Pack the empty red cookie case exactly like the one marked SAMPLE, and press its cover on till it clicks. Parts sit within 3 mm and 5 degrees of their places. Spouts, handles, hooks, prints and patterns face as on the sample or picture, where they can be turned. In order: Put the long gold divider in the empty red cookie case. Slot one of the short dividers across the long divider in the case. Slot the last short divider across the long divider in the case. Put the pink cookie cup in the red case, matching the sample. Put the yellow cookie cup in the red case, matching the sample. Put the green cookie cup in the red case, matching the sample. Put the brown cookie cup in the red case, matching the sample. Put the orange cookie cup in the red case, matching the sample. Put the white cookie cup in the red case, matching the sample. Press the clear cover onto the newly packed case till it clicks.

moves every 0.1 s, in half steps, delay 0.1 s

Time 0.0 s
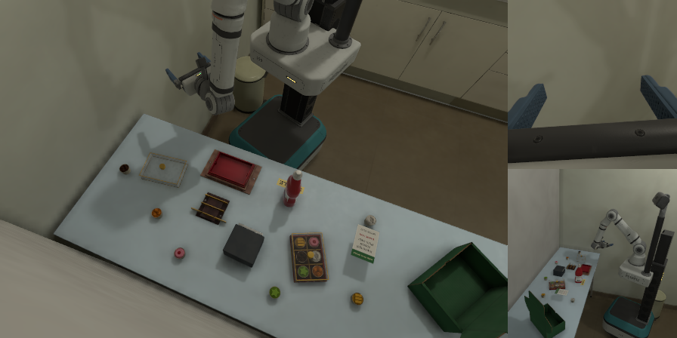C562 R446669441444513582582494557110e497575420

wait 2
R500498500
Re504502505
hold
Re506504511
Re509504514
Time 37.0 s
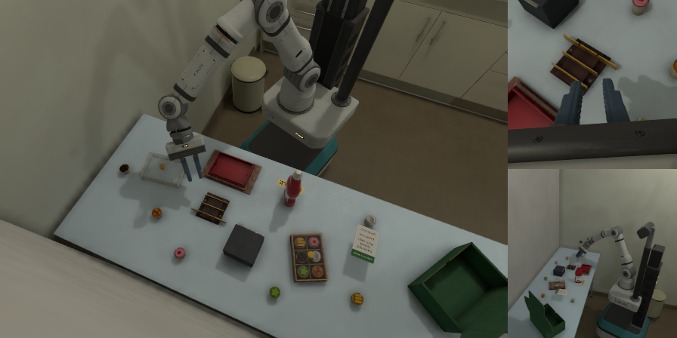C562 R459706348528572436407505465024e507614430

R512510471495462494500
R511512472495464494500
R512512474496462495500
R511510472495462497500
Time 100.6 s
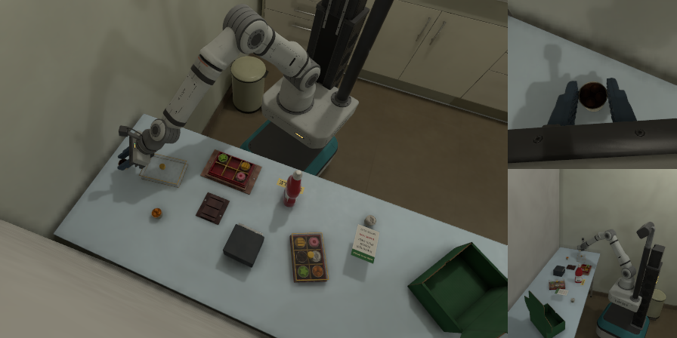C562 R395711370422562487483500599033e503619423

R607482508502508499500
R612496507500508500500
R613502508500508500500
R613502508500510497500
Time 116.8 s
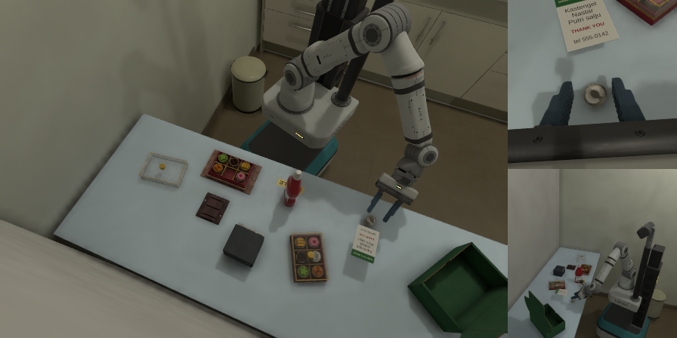C562 R601718321456565438419500558044e588617413

R495538494
R499526498500500500497
R500512500
hold
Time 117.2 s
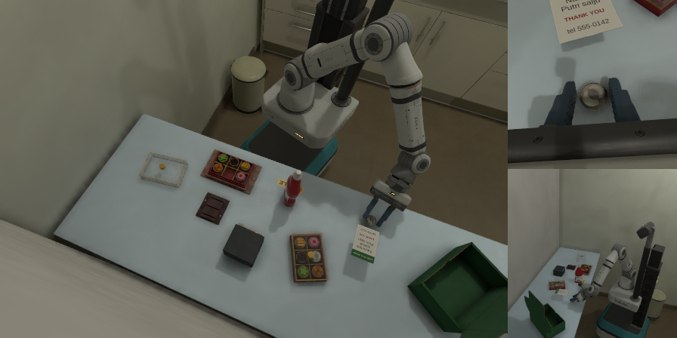C562 R600724320456566439419500558038e589620410

hold
R500498500500500500497
R500498500500500500496
R500498500500500500497
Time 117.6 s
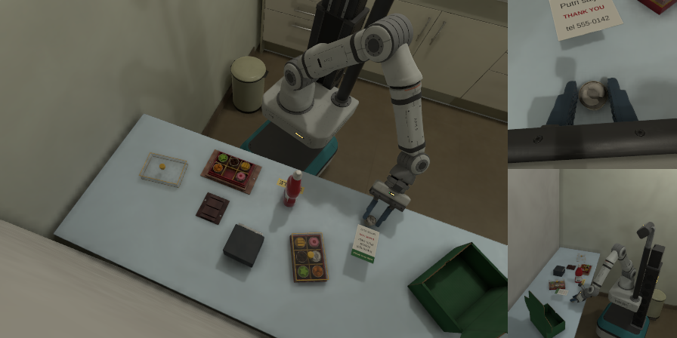C562 R600725320456566439419500558034e589620410

hold
R500500500
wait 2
R497482500499500498500
R492460499497500497500
R470434499495500494500
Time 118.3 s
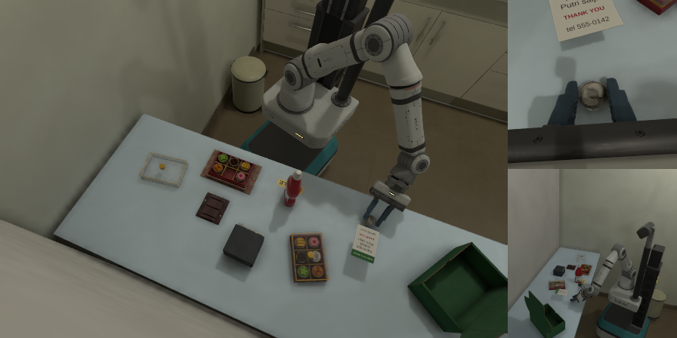C562 R600722319457565438419501558033e587618412

R451422498493496492500
R436414497495488494500
R432414495496480495500
R429412495495474497500
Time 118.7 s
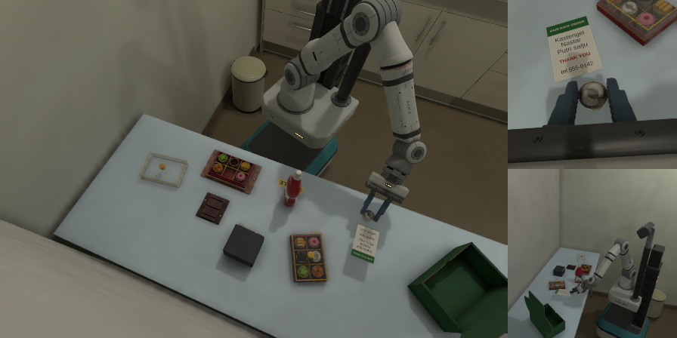C562 R590706319463565433416507553033e574607423

R428412496493472498500
R426414498493470501500
R425418499491470502500
R419424504490472506500
